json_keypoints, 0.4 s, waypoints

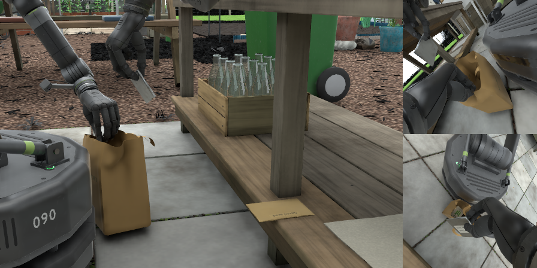R 371 -164 387, 28 -14 -95, -85 42 -31, 2, tips 15 37 124, 24 54 125, 6 53 124, -10 43 56, -22 41 51. L 379 -28 206, -12 -32 -94, 33 88 -34, 0, tips 13 -40 124, 21 -46 124, 4 -47 125, -12 -47 122, -27 -49 109. Camera -448 -853 550, 81 51 -28, 53 -85 -1
{"right": {"points": [337.4, -146.6, 500.8, 379.8, -168.5, 390.1, 361.3, -159.3, 383.4], "thumb": [15.0, 36.6, 124.0], "index": [23.6, 53.7, 124.5], "middle": [5.8, 53.0, 124.4], "ring": [-10.3, 42.7, 56.0], "little": [-21.8, 41.4, 51.2]}, "left": {"points": [393.3, 10.3, 319.1, 381.9, -19.1, 202.9, 375.2, -36.6, 209.7], "thumb": [13.1, -40.2, 124.2], "index": [21.0, -46.1, 124.1], "middle": [4.5, -46.8, 125.5], "ring": [-12.5, -46.8, 121.9], "little": [-27.0, -49.3, 109.4]}}

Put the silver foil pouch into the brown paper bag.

{"right": {"points": [318.3, -109.4, 508.6, 346.9, -122.0, 392.3, 329.0, -114.0, 388.8], "thumb": [16.2, 48.0, 120.2], "index": [21.9, 48.3, 122.2], "middle": [5.3, 47.9, 121.8], "ring": [-10.6, 43.1, 55.7], "little": [-21.1, 40.5, 52.0]}, "left": {"points": [393.4, 10.2, 319.2, 382.1, -19.1, 202.9, 375.4, -36.7, 209.7], "thumb": [16.6, -54.6, 119.4], "index": [20.1, -39.9, 121.5], "middle": [4.9, -43.7, 123.4], "ring": [-12.4, -47.5, 121.9], "little": [-27.1, -49.2, 109.4]}}
